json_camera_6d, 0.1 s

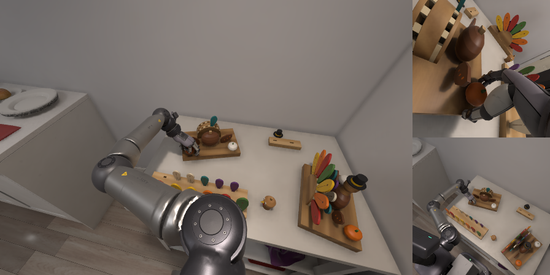R -77 58 736, 3 69 73, 91 28 -30, 63, tips 12 1 104, 20 77 105, 5 76 105, -9 34 53. Base. Head -78 45. Camera 1456, 0 -71 -71
{"arm": {"position": [-0.077, 0.058, 0.736], "rotation": [0.404, -0.674, 0.619, 0.914, 0.277, -0.295], "gripper": 0.063, "thumb": [0.012, 0.001, 0.104], "index": [0.020, 0.077, 0.105], "middle": [0.005, 0.076, 0.105], "ring": [-0.009, 0.034, 0.053]}, "base": [0.000, 0.000, 0.000], "head": [-1.357, 0.785]}

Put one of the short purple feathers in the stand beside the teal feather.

{"arm": {"position": [-0.077, 0.058, 0.736], "rotation": [0.404, -0.674, 0.619, 0.914, 0.277, -0.295], "gripper": 0.064, "thumb": [0.012, 0.001, 0.104], "index": [0.020, 0.078, 0.105], "middle": [0.005, 0.077, 0.105], "ring": [-0.009, 0.034, 0.056]}, "base": [0.000, 0.000, 0.000], "head": [-1.356, 0.785]}
